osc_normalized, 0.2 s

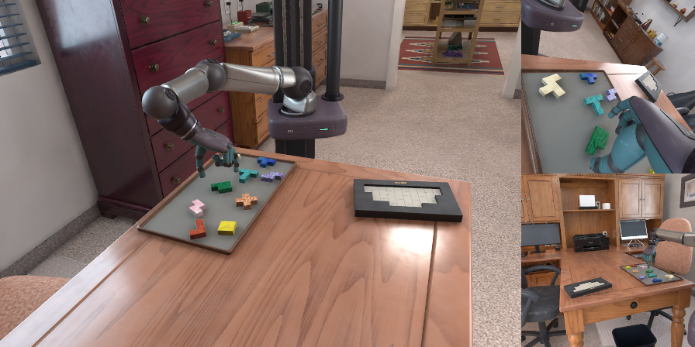R 545 -246 60, -1 1 -100, -21 98 1, 50, tips 15 2 124, 16 91 125, 6 44 74, -10 40 66, -21 39 60. Camera 1424 -113 550, -87 -2 -50, 1 100 -6

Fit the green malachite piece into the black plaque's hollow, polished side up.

[-0.001, 0.001, -0.050, 0.000, 0.000, 0.000, -0.03, 0.000, 0.000, 0.000, 0.000, 0.000, 0.000, 0.000, 0.000, 0.000, 0.000, 0.000, 0.000, 0.000, 0.000, 0.000]
